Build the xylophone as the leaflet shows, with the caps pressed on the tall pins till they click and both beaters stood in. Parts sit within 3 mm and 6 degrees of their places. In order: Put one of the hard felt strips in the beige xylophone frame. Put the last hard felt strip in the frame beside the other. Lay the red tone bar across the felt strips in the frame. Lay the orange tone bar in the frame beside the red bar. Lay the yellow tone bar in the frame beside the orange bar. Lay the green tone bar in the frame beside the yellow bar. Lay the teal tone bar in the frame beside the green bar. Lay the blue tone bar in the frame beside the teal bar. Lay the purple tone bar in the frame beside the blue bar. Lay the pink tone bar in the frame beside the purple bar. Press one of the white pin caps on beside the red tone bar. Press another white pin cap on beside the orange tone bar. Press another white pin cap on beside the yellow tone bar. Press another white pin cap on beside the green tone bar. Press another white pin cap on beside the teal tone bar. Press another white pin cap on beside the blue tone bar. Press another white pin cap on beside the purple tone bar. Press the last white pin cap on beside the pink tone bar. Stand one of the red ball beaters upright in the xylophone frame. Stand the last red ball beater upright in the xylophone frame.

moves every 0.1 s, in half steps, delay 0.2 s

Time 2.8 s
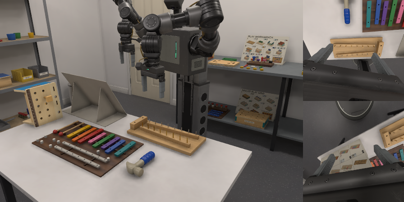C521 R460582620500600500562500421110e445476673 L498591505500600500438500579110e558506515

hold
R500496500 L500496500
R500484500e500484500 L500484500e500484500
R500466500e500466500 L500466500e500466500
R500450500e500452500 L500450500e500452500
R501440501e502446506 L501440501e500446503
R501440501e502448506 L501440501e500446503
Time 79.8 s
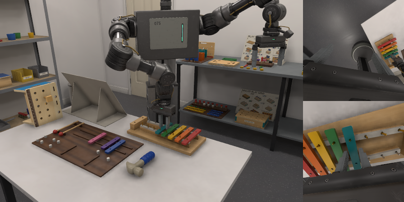C521 R512646533500600500420500560030e462549515 L624564512500600500401500487110e646480568

R405462456
R390478448501498499500e381466504
R381492445e376474514
R380498443500498500500e380476521
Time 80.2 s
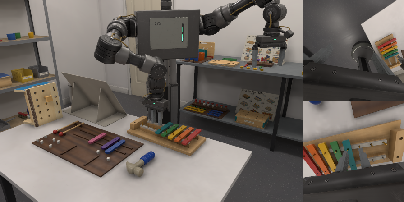C521 R500638527500600499419500559030e451541513 L624564512500600500401500487110e646480568

R381500445e388478527
R384500445500498500500
R383504444500498500500
R384512445500498500500
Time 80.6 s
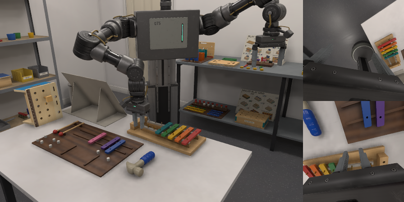C521 R477637517500600500418500558030e428537517 L624563512500600500401500487110e646480568

R395532451500498500500
R416550460500498500500
R445558474
R475548487
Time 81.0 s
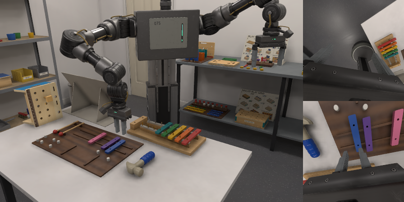C521 R457641507500600500418500557030e411535524 L623563512500600500401500487110e646480568

R495528497
hold
R500502500
hold
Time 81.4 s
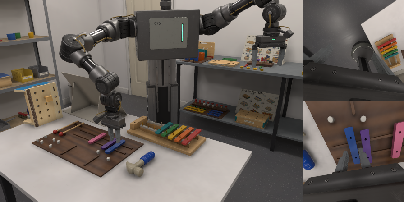C521 R452649504500600500417500556030e409541526 L624564512500600500401500487110e646480568

hold
R500508500
R501516501
R501528501e509514498
R500534500e514516495
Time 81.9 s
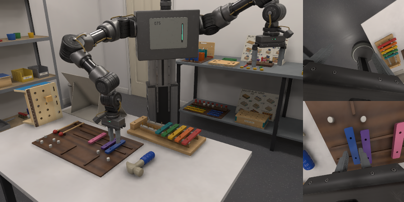C521 R452649504500600500417500556030e409541526 L624563512500600500401500487110e646479568

R500532500
R499524501
hold
hold
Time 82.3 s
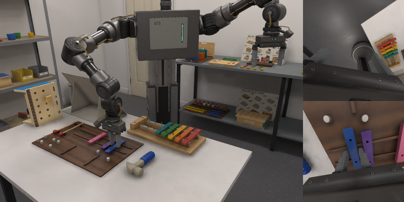C521 R452654504500600500417500556030e411544525 L624563512500600500401500487110e646479568

hold
R500500500500500500470
hold
R500500500
hold
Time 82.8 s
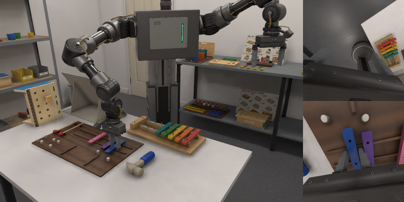C521 R452657504500600500417500556029e411545525 L624563512500600500401500487110e646480568

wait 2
R500480500
R504458502
R515426508
R530412522
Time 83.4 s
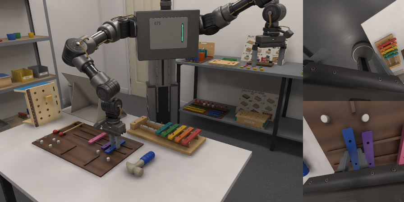C521 R452656505500600500417500556023e411545525 L624564512500600500401500487110e646480568

R556416539500502500500
R582438556
R599464567501502501500e563488465
R608484570501502501500e587500460
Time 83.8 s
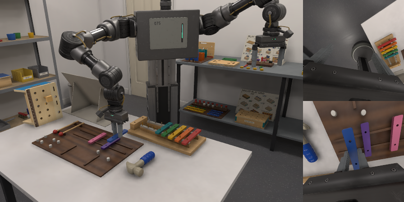C521 R455643507500600499418501557023e409536525 L623563512500600500401500487110e646479568

R606496571
R609500574
R609502574500502500500
R608504573
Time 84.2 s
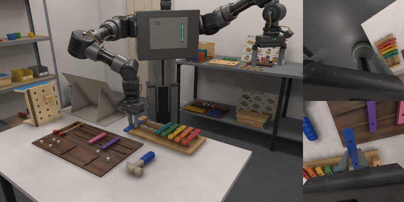C521 R476637520500600500419500558023e424536518 L624563512500600500401500487110e646479568

R598506565
R586512557501502499500e604522493
R559520539
R534524523
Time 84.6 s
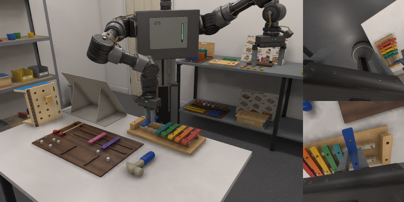C521 R496637534499600500419500559023e446541514 L624563512500600500401500487110e646479568

R511518509
R503508503
hold
hold
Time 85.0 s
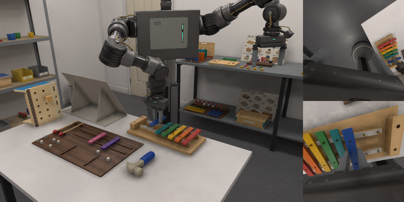C521 R504641540500600500420500560023e456545514 L624564512500600500401500487110e646480568

hold
R500502500
R500506500
R500510500
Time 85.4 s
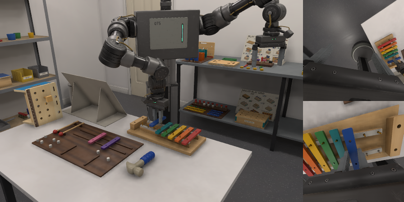C521 R504641540500600500420500560023e456545514 L624564512500600500401500487110e646480568

R500510500
R500512500
R500512500
R500514500
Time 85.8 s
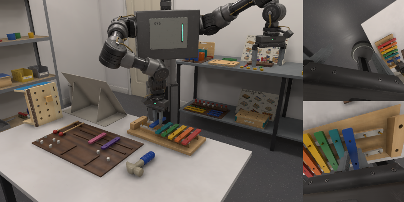C521 R504643539500600500420500560023e456546514 L624563512500600500401500487110e646480568

R500512500
R499512501
R499512501
R500512500
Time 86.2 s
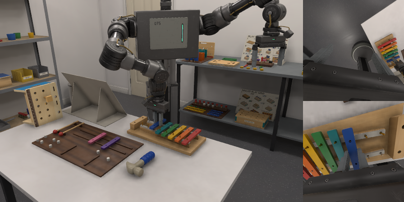C521 R504645539500600500420500560023e456548515 L624564512500600500401500487110e646480568

R500512500
R500510500
hold
hold
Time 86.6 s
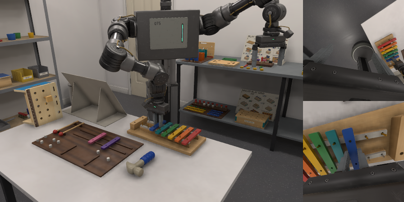C521 R504647539500600500420500559023e456550515 L624563512500600500401500487110e646480568

hold
R500500500499500501510
R500500500499500501507
hold
hold
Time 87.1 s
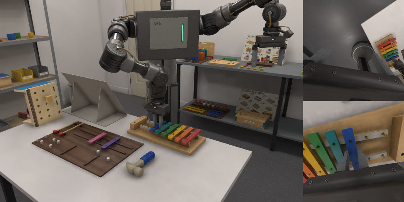C521 R504648539500600500420500560023e456551515 L624563512500600500401500487110e646480568

R500496500
R500480500
R495462497501500499506
R470448487
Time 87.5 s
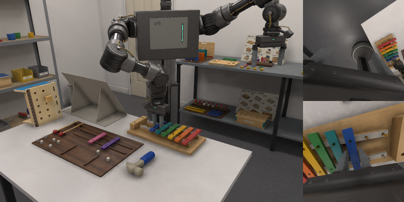C521 R504648539499600500420500560030e456551515 L624564512500600500401500487110e646480568

R436448474500498500500
R407460459
R390478451500498500500e377462513
R383492449e371470524
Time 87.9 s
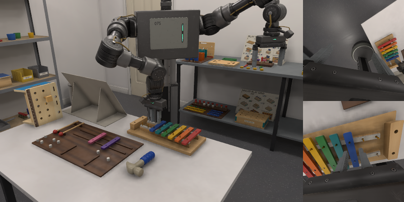C521 R499640537500600500419500559030e450544514 L624564512500600500401500487110e646480568

R383498449500498500500e373474532
R384500448500498500500
R383500446
R384504448500498500500
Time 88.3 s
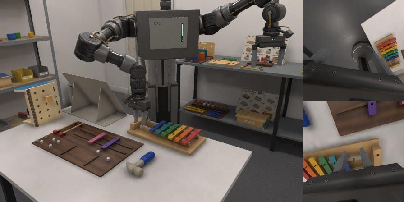C521 R478637528500600500419500558036e426538518 L623563512500600500401500487110e646479568

R385514449
R398534454500498500500
R417552464e461518529
R449556479
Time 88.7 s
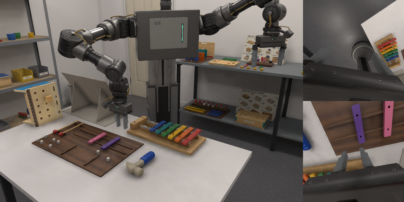C521 R456638518500600500418500557036e406535527 L624563512500600500401500487110e646480568

R475546487499498501500
R495526497
hold
hold
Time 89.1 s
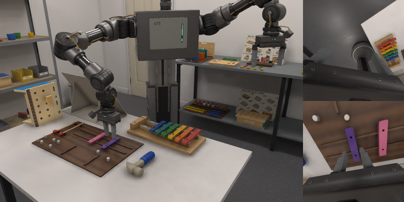C521 R445647513500600500418500557036e401539531 L623563512500600500401500487110e646480568

hold
R500500500
R500502500
R500508500
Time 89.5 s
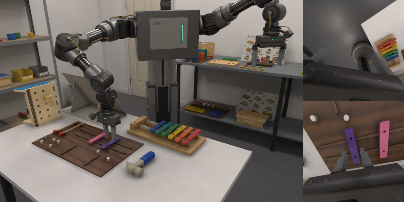C521 R445649513500600500417500556036e401540531 L624563512500600500401500487110e646480568

R500516500
R500528500
R500536500
R500532500
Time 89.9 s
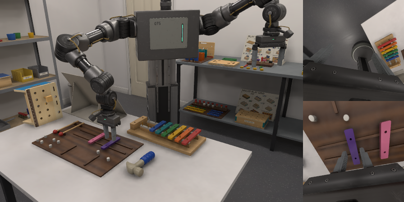C521 R445650513500600500417500556036e401541531 L624564512500600500401500487110e646480568

R501522501
R500510500
hold
hold
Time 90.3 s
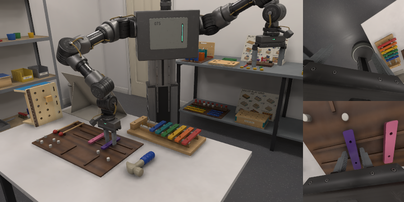C521 R445656512500600500417500556036e403545530 L624564512500600500401500487110e646480568

R500500500500500500464
hold
hold
hold
hold
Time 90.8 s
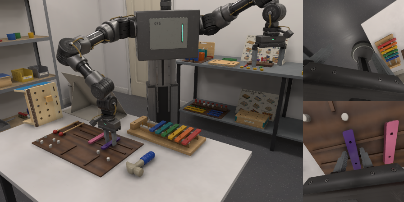C521 R445657513500600500417500556036e403545530 L624563512500600500401500487110e646480568

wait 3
R500480500
R503458503
R514430509
R527414519500502500500e495448494
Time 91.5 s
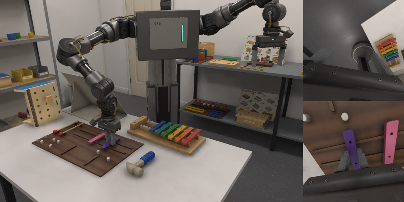C521 R445656513500600500417500556023e403545531 L624564512500600500401500487110e646480568

R555418534e514454482
R579434550e543466467
R597464561501502501500
R607482566
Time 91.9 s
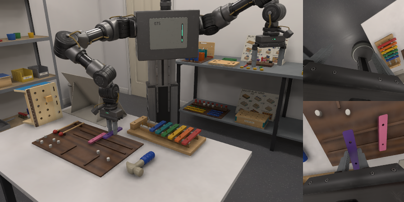C521 R450641516500600499418501557023e402536530 L623563512500600500401500487110e646480568

R608496567
R606500569501502499500
R605502570
R606502569e630522465
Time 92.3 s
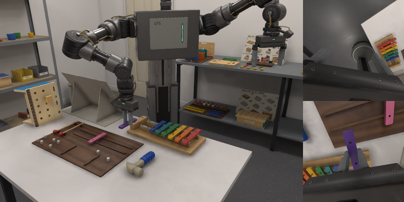C521 R466637526499600499418500558023e417537521 L624564512500600500401500487110e646480568

R600508564500502500500
R586514555
R557520537
R531522520
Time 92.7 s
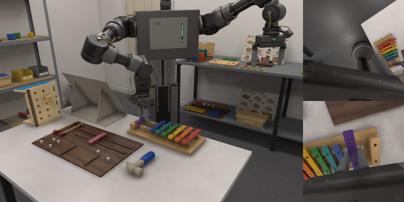C521 R486637539500600500419500559023e440541515 L623563512500600500401500487110e646479568

R509518508
hold
hold
hold
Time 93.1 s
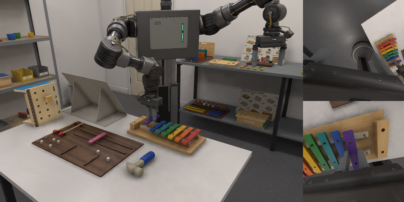C521 R496641545500600500419500559023e451546514 L624564512500600500401500487110e646480568

hold
R500500500
R500504500
R499510499
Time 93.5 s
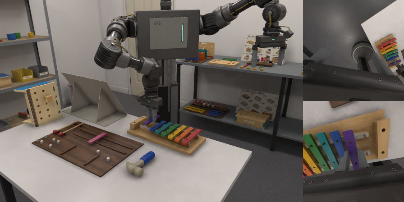C521 R496641545500600500419500559023e451547515 L624564512500600500401500487110e646479568

R499512501
R500512500
R500512500
R500512500
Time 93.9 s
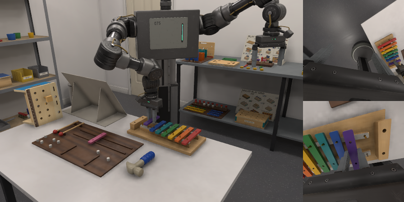C521 R496643545500600500419500559023e450548515 L624563512500600500401500487110e646480568

R500512500
R500512500
R500512500
R500512500
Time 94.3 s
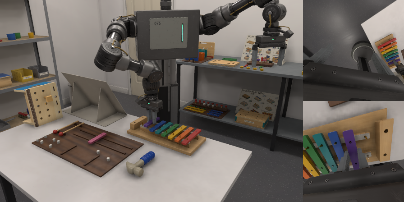C521 R496645545500600500419500559023e450550515 L624563512500600500401500487110e646479568

R500512500
R499510501
R499506501
hold
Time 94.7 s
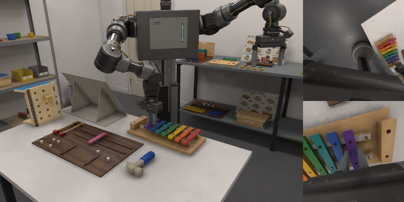C521 R496647545500600500419500559023e450552516 L624564512500600500401500487110e646479568

hold
hold
R500500500500500500510
R500500500500500500507
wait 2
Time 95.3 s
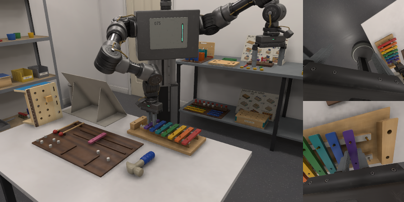C521 R496648545500600500419500559023e450552516 L624564512500600500401500487110e646479568

hold
hold
R500490500
R500472500
R483456496500500500506
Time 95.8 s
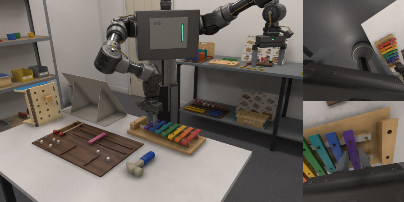C521 R496648545500600500419500559030e450552516 L624564512500600500401500487110e646479568

R455446489
R423452480e414446499
R401468473500498500500e385456512
R386486471e367468528
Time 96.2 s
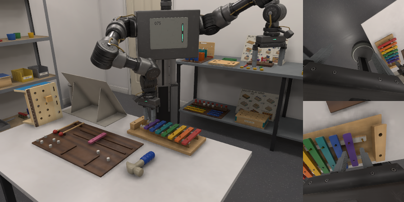C521 R491640544500600500419500559036e446547515 L624564512500600500401500487110e646480568

R380496467
R380498467500498500500
R380500467
R380500467500498500500
